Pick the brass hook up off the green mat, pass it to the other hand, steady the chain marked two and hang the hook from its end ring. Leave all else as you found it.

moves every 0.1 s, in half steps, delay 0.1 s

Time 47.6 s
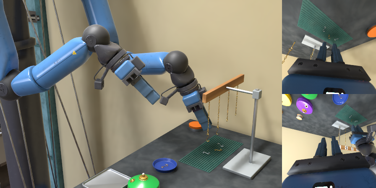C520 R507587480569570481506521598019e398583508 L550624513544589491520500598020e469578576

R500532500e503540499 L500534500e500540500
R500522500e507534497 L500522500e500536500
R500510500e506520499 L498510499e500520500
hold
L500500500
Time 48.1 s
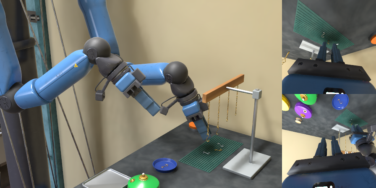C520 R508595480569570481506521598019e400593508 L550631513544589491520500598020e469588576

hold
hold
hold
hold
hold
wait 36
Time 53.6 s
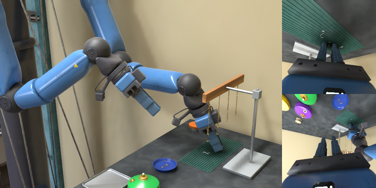C520 R508595480569570481506521598019e399592508 L559641511543590491520500598020e476584571

hold
hold
hold
hold
L500500500
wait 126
L498500499500500500497
L498502499500500500496
hold
hold
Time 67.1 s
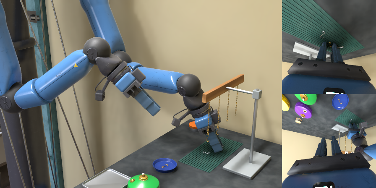C520 R508595480569570481506521598019e399592508 L559641511543590491520500598020e476584571

L500500500500500500497
hold
L500500500500500500497
hold
L500500500500500500497
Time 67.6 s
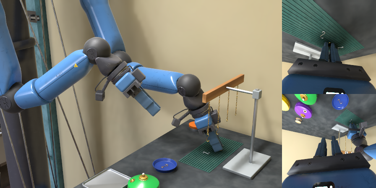C520 R508595480569570481506521598019e399592508 L559641511543590491520500598010e476584571

hold
L500500500500500500497
hold
hold
hold
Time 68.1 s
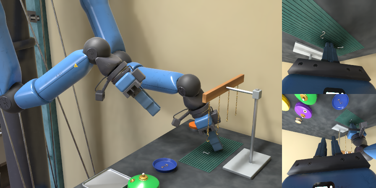C520 R507595480569570481506521598019e399592508 L559641511543590491520500598001e476584571

hold
L500500500500500500509
hold
hold
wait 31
L497490501
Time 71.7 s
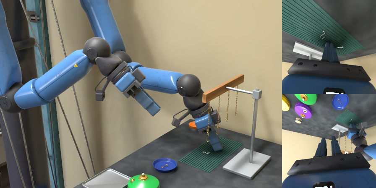C520 R508595480569570481506521598019e399592508 L559641511543590491520500598002e476584571

L493478503
L489476502
L486480503
L492488502
hold
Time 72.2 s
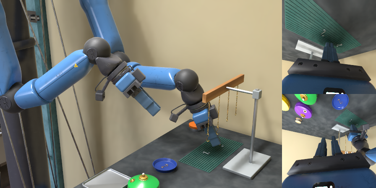C520 R508595480569570481506521598019e399592508 L557636511543590491520500598002e475585573

hold
hold
hold
hold
hold
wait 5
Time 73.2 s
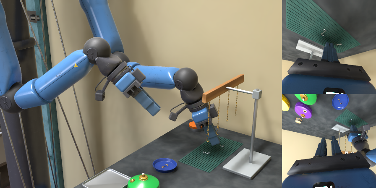C520 R508595480569570481506521598019e399592508 L557636511543590491520500598002e475585573

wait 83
R496496500492496497500 L485490493494504510500
R494492498484494495500 L468482487484508521500
R491488499477490492500 L454472480479514529500
R488484500471488489500 L442466475474518538500
R488484500470488488500 L439460473470518540500
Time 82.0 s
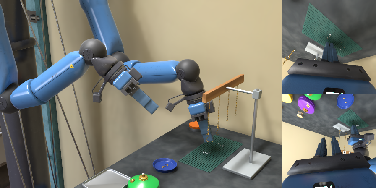C520 R506593480573564476502534594019e396593509 L549631508525594477526516595002e475586574

R489484498468488487500 L437460472470518540500
R489484498468488487500 L436458474470520540500
R488484500470488488500 L438456475470520540500
R488484500470488488500 L438456475470518543500
R488482500470488488500 L437454476470518543500
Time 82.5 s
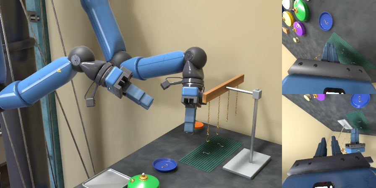C520 R503589479583546468497560580019e384594512 L531620501484585450528552580002e477585577

R488482500469488490500 L437452476470520540500
R488484500470488488500 L438452477470520540500
R488484500468486487500 L440452479470520543500
R487484501470488488500 L440452479471518541500
R489484502471490489500 L445454482472516537500
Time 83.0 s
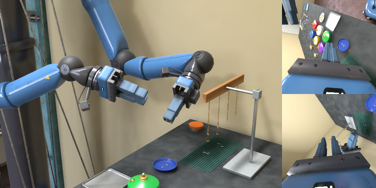C520 R499583479591525468496583555019e371593515 L513605494443551436513583555002e481584576

R490486501475490491500 L452458486474516533500
R493490500481492493500 L464466489481512526500
R494492501487494494500 L475478491488508519500
R497496501493496496500 L486488496494504510500
L497496501498502503500
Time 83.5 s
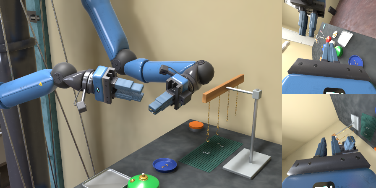C520 R498581480595515471498591541019e367592516 L504598491428528436499591541002e481583575

hold
L500500500
hold
hold
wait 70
R500512504
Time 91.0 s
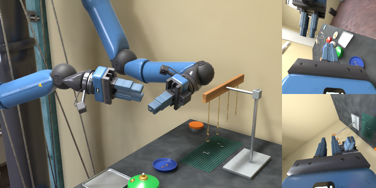C520 R498581480595514472499591541019e367592516 L504598491427527437499591541002e481583575

R500526512500498500500
R501540517498496499500
R500550519499496497500
R499552521501496498500
R502550520500496500500
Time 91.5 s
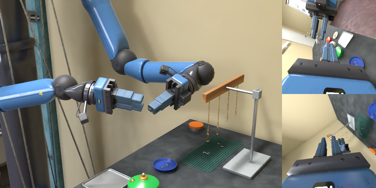C520 R498591483596513474499591541019e364591516 L504598491428527437499591541002e481583575

R516544515
R531534508501498498500
R532518502
R524506499
R512500500
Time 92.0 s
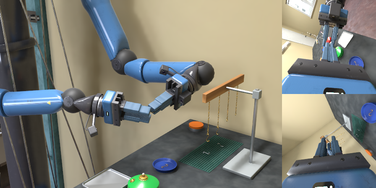C520 R504600486596512476499591541019e368592515 L504598491428527437498591541002e481583575

R502500501
hold
hold
hold
hold
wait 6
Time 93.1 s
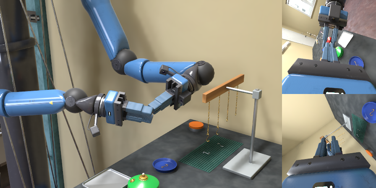C520 R504600486596512476499591541019e369592514 L504598491428527437498591541002e481583575

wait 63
R502500501
R502500501500500500495
R502500501
hold
hold
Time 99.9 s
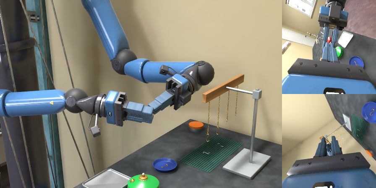C520 R505600486596512476499591541019e370592514 L504598491428527437498591541002e481583575

R500500500500500500496
hold
R500498500500500500497
hold
R499500502500500500497
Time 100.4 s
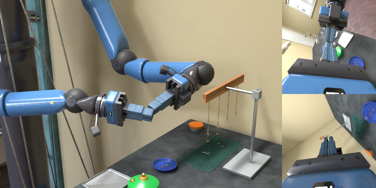C520 R505600486596512476499591541005e370592514 L504598491428527437498591541002e481583575

hold
hold
hold
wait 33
L500498500500500500517
hold
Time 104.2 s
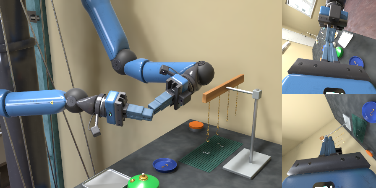C520 R505600486596512476499591541001e370592514 L504598491427527437499591541002e481583575

hold
L500500500
R500498500
R497498498 L508496510
R490500496 L517490525500500500506
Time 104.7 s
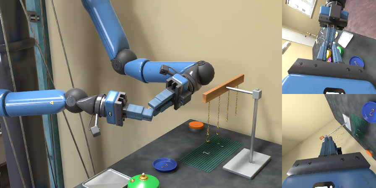C520 R504600486596512476499591541001e369592514 L505597492427527437499591541019e482583575

R497504501506502499500 L526492531498500492500
R516508508514504500500 L529502521497500479500
R535514515524506499500 L540510516494498465500
R548520518533510497500 L550516518491498454500
R555524521537512498500 L558520520491498447500
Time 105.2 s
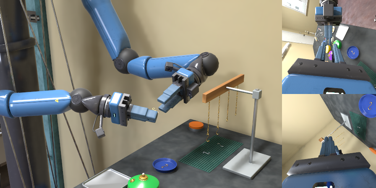C520 R509603488595515474501585553001e372593513 L513598498435538435517591537025e483583577

R557524522539510499500 L560518521490498444500
R556522524539510499500 L562518523490498444500
R553522524539512499500 L560516521492498445500
R553524524539512499500 L561514520492498445500
R554524523540510497500 L563514521490498444500
